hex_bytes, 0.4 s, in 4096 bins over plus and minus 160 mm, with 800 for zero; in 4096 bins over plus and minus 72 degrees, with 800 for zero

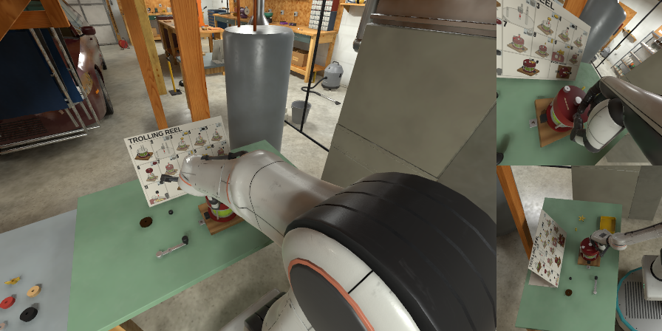R -98 583 516, 1 100 4, 26 -4 97, 1, tips 24 50 154, 26 82 157, 9 62 99, -14 57 88, -30 56 80. Base. Camera 722, 0 63 77, 100 0 0

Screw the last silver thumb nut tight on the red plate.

7FF7EB7FB8007D0C9CFFF7FD8257EB8017E17F480180E7BA7F68117D07F580C7CA800800800
